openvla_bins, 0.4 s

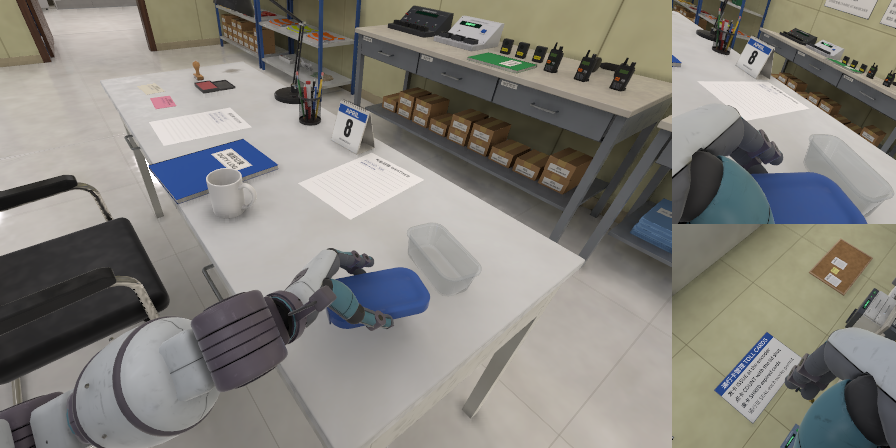R 330 90 123, 38 -66 65, 90 8 -44, 119, tips 21 -14 152, 30 130 154, 6 130 155. L 58 117 575, 76 38 53, 16 67 -72, 94, tips 28 -11 154, 30 -130 154, 4 -121 155. Camera 1294, 4 -78 -63

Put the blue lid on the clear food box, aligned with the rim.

128 128 128 128 128 128 255 128 128 128 128 128 128 128 128 128 147 104 140 121 175 161 169 128 128 128 128 128 128 128 128 128
